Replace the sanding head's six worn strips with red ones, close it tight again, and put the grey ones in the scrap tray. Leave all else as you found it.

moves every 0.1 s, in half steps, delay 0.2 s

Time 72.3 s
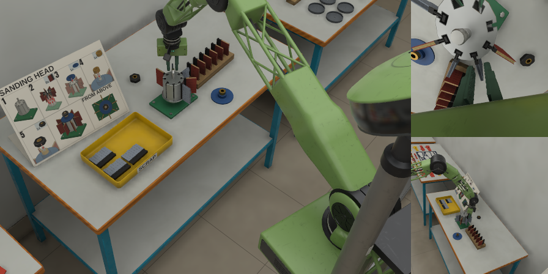C549 R479853635500600500400500493020e522709566

hold
hold
hold
hold
hold
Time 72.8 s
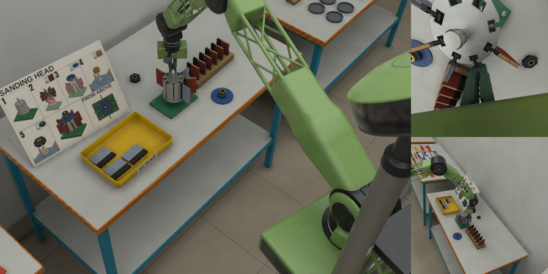C549 R479854635500600500400500493004e522709566

R500476500
R500450500
R501428498
R500420500
R500410500
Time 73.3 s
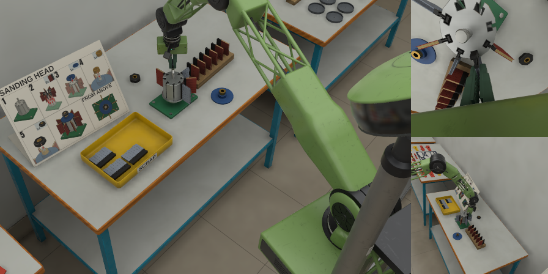C549 R479845635500600500400500493004e524702564

R498404499
R490406486501494503500
R476416467500488507500
R457446438498480513500
R438482413496474517500
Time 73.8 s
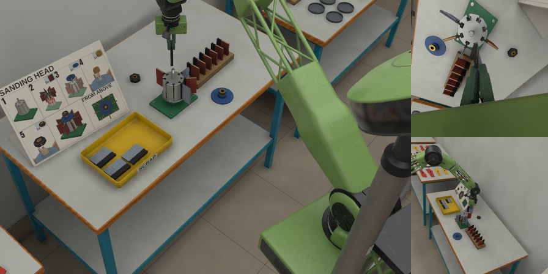C549 R476820631497600500401497489004e528686555

R429514398495472518500
R427534394492470519500
R428548395491470521500
R430558396491470521500
R435564399490468519500
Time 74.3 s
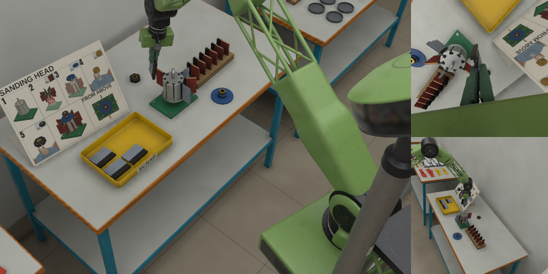C549 R457824605481598492409480464004e520680545

R437568400488468518500
R437574403488470518500
R439576404488470518500
R442582406486468517500
R445586413486470514500
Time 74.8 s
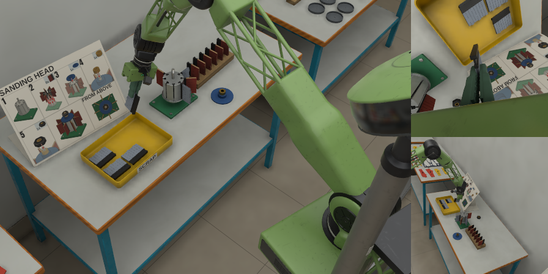C549 R440842577469592476428461443004e506691542

R457584431488478511500
R471578450493486507500
R488560475
R496540492
R500518500
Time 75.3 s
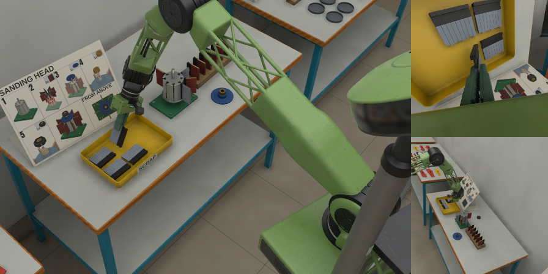C549 R430863561467587462443450435004e494709543

hold
hold
hold
R500500500500500500514
hold
hold
